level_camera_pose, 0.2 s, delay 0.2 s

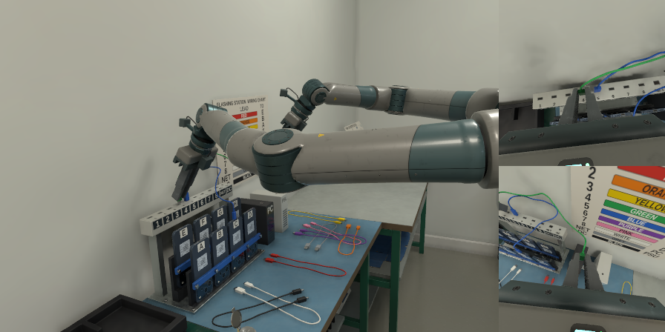R 59 225 1281, -61 77 20, 31 0 95, 12. L -220 294 1027, -46 85 26, 50 0 87, 16. Base. Camera 566, -1 21 98, 100 5 0
R515556570439577520531500595012 L445574507454585526550500587016 B500500500

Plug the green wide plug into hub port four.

R515556570439577520531500595000 L444575508454585526550500587000
